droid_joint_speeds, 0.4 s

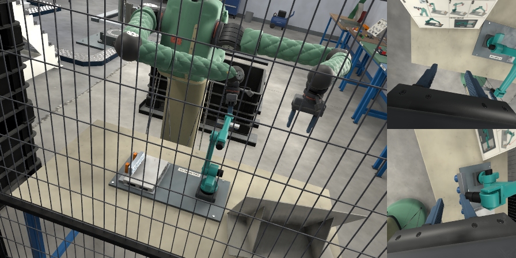R joints 91 -11 -100 112 62 -85 34, 446 365 247, 38 15 -91, 92 1 39, 40. L joints 132 84 -125 106 95 -94 21, 635 639 403, 1 -1 -100, 0 -100 1, 66. Torso joints 741. Base. Camera 1680 408 929, -83 -14 -54, -27 95 17

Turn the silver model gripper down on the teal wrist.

[0.01, -0.04, 0.05, 0.05, 0.02, -0.08, 0.13, 0.40, 0.00, 0.00, 0.00, 0.00, 0.00, 0.00, 0.00, 0.40, 0.000, 0.000, 0.000, 0.000]
